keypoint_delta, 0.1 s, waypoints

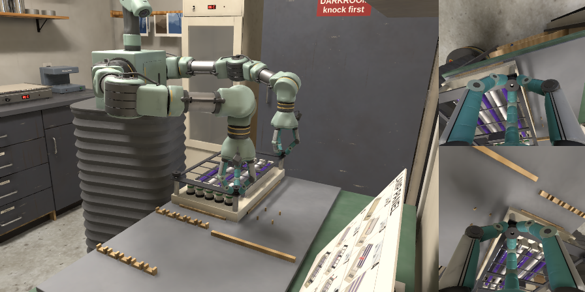R 55 395 860, 0 100 2, -82 -1 57, 19, tips 0 -16 146, 14 9 145, -18 10 146. L 239 393 1190, 0 100 0, 96 0 -28, 20, tips 0 18 146, 15 -8 146, -16 -9 146. Base. Camera 1359, 1 30 95, 100 -2 0

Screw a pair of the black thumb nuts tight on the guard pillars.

R496501498476500498527500501t499514493i481492489m522489488 L499499500473500488527500511t500486493i480511488m521511488 B500499500
